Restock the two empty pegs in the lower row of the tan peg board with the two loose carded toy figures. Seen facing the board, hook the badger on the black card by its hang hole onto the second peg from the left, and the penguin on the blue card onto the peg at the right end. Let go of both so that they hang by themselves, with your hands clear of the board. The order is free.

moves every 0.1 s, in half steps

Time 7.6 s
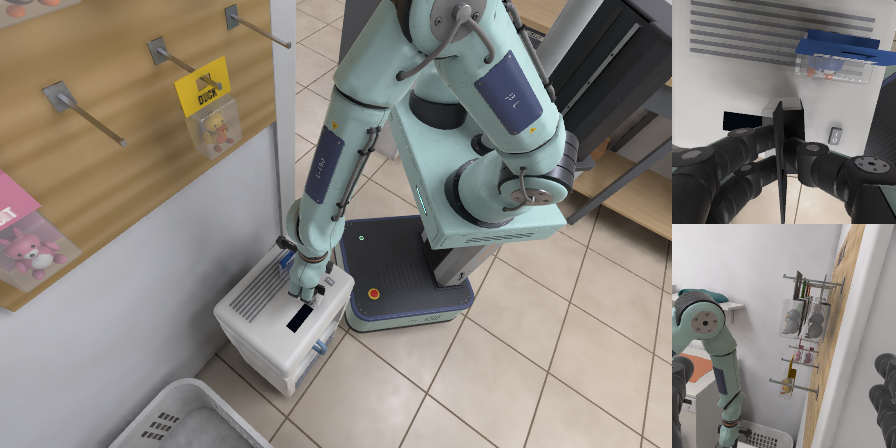C558 R514529429458507409409492541152t500408677i515590678m485590678e632516495 L506686323500600500534500594000t500509676i515490677m485490677e532534343

L500500500500402500500e489510549
L500500500500402500500
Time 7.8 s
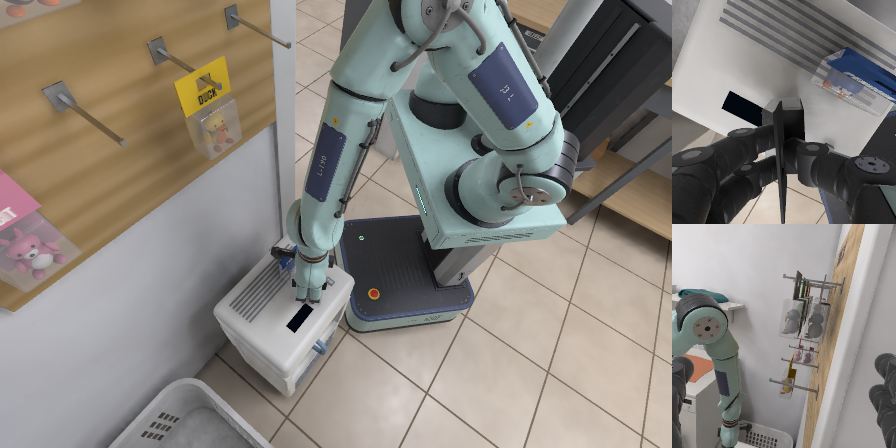C558 R514529429458507409409492541152t500408677i515590678m485590678e632516495 L506686323500600500498500600000t500509676i515490677m485490677e530535348

L500502500500416500500
L499506502499438502500
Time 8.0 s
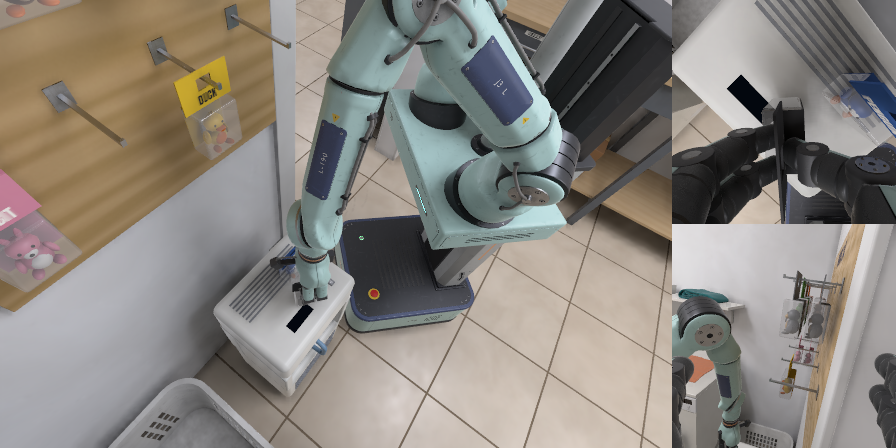C558 R514529429458507409409492541152t500408677i515590678m485590678e632516495 L506686323500600500470500595000t500509676i515490677m485490677e529537353

L500508500499464502500
L500508500500486500500
